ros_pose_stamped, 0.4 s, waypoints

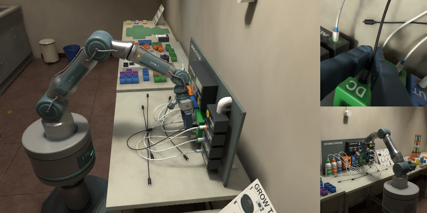R 695 120 134, 28 -25 -93, -42 84 -35, 5. Base. Camera 820 -759 849, -24 79 -56, 96 30 1
pose: {position: {x: 0.6950, y: 0.1203, z: 0.1340}, orientation: {x: -0.239, y: 0.952, z: -0.159, w: 0.106}}
gripper: {position: 0.0045}
base: {forward: 0.0000, left: 0.0000, turn_left: 0.000}

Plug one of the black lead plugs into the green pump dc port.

pose: {position: {x: 0.6936, y: 0.1205, z: 0.1373}, orientation: {x: -0.237, y: 0.952, z: -0.159, w: 0.109}}
gripper: {position: 0.0199}
base: {forward: -0.0001, left: -0.0003, turn_left: 0.000}
